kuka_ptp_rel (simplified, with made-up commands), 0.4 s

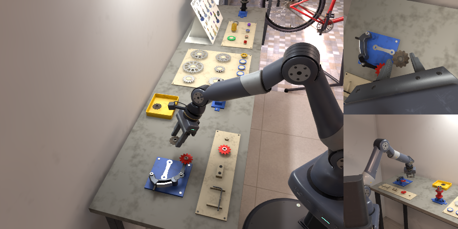R joints 51 42 77 25 41 127, 474 -420 97, 45 -13 -88, -25 -97 1, 51. Torso joints 512. Base. Camera 838 255 929, -34 -66 -67, -87 49 -4

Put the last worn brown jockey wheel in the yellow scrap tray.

PTP_REL {A1 7.18, A2 5.13, A3 -7.98, A4 -4.91, A5 -3.88, A6 14.56}
GRIP(48.0)
